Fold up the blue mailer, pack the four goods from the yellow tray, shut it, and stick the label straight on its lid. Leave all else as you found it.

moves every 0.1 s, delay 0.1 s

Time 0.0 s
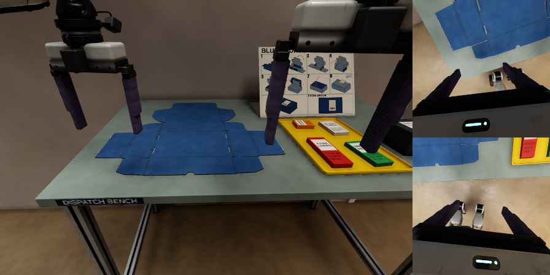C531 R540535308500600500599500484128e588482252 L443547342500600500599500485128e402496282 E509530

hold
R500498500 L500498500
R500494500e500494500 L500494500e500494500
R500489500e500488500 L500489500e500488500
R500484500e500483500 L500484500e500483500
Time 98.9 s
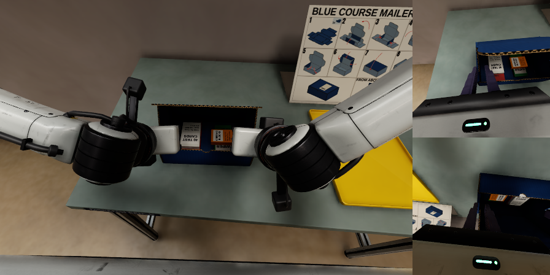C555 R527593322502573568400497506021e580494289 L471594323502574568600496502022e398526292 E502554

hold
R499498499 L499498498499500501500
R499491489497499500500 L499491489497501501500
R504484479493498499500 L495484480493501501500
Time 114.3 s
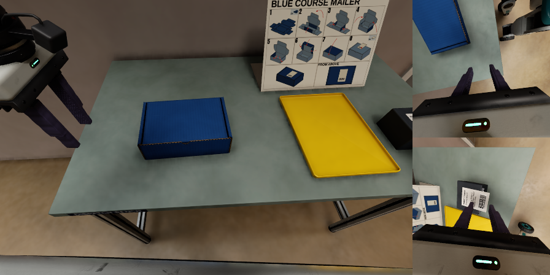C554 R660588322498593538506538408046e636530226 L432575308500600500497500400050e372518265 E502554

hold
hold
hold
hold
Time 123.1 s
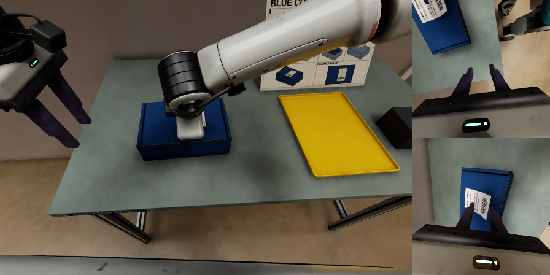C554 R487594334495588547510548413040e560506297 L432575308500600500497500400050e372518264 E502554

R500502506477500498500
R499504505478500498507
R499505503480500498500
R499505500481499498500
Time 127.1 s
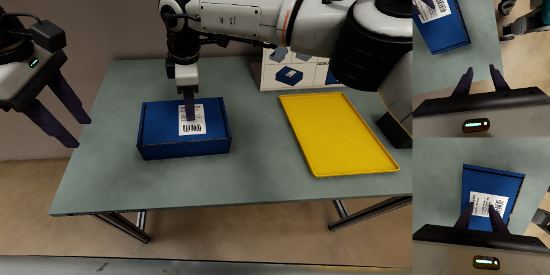C554 R486599347500600502511502401046e546522300 L432575308500600500497500400050e372518264 E502554

R500512501
R500510500
R500501500
R500488500
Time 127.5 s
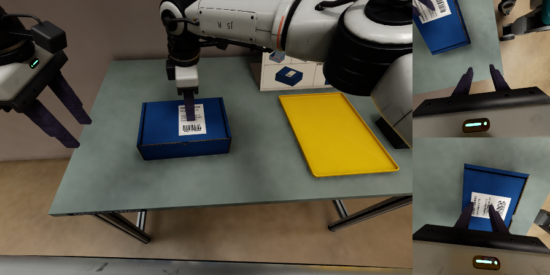C554 R486600348500600503511503401046e545524300 L432575308500600500497500400050e372518265 E502554

R500470500
R500460499e498477498
R500474499
hold
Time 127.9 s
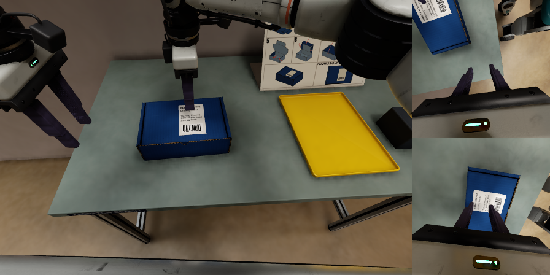C554 R486588348499600503511503401046e545517299 L432575308500600500497500400050e372518264 E502554

hold
R500500500
R502497499500500500540 L500500500500500500540
R512485494500500500540 L500500500500500500540
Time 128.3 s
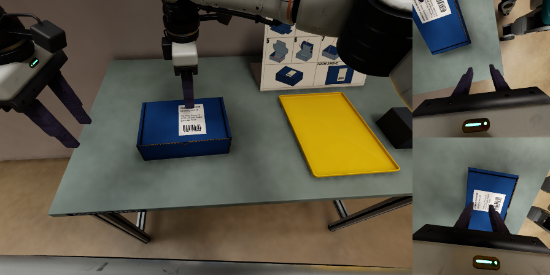C555 R486587347500600503511503401046e545516299 L432575308500600500497500400050e372518264 E502554

R524473488500500500540 L500500500500500500540
R536476482500500500540 L501500499500500500540
R544485477499500500534 L500500500500500500540
R548491475 L500500500500500500523
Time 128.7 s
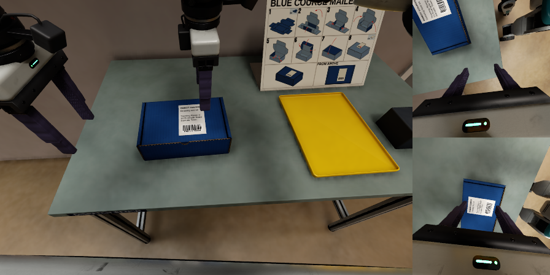C554 R496579343500600503511503401086e559509298 L432575308501600500497500400077e372518264 E502554

R549493474 L500500500
R549493474e550490483
R548493475
R548493475
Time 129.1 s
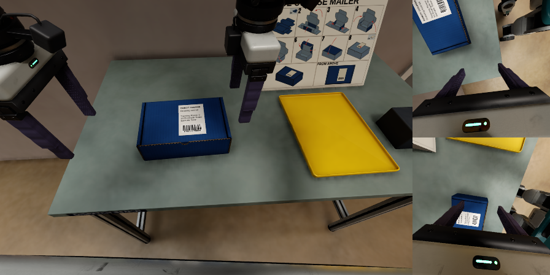C555 R520575330499600503511504401100e583504293 L432575308501600500497500400100e371518264 E502554

R549493475
R549493475
R549493474
R548493474e539503464
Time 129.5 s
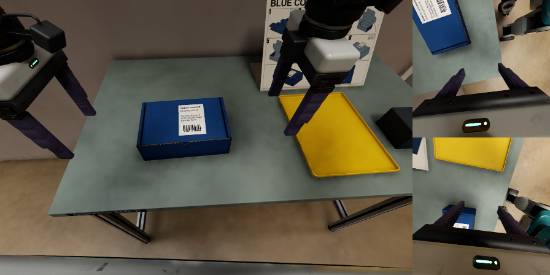C555 R542572319499600503511503401100e605504281 L432575308501600500497500400100e371518264 E502554

R548493475
R549493475
R546493477
R528496486
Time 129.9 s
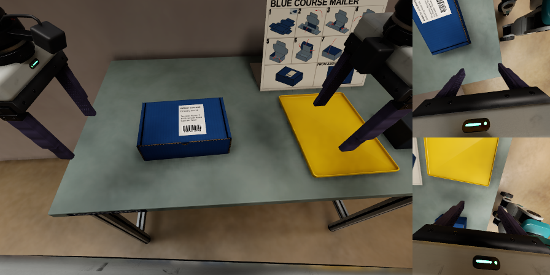C555 R560569310499600503511503401100e622508263 L432575308501600500497500400100e372518264 E502554

R509499495
hold
hold
hold
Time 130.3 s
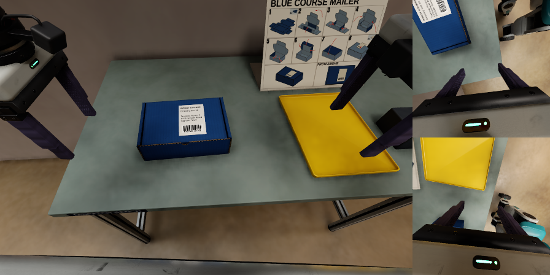C555 R567568306499600502511503401100e626510257 L432576308501600500497500400100e372518264 E502554

hold
hold
R501500501
hold
hold
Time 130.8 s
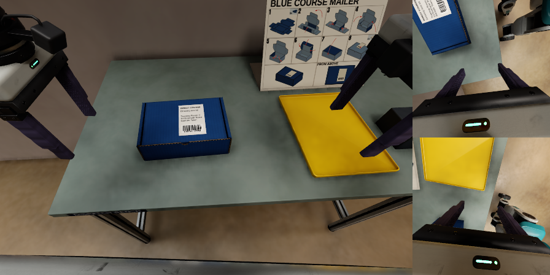C555 R568568306500600502511502401100e626510258 L432575308501600500497500400100e372518264 E502554

hold
hold
hold
hold
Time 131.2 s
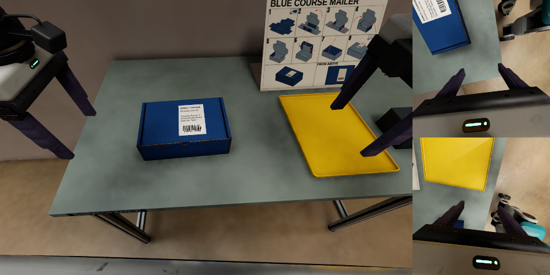C555 R568568306500600502511502401100e626510258 L432575308501600500497500400100e372518264 E502554

hold
hold
hold
hold
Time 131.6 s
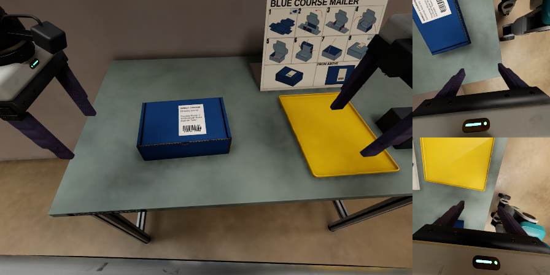C555 R568568306500600502511502401100e626510257 L432575308501600500497500400100e372518264 E502554

done
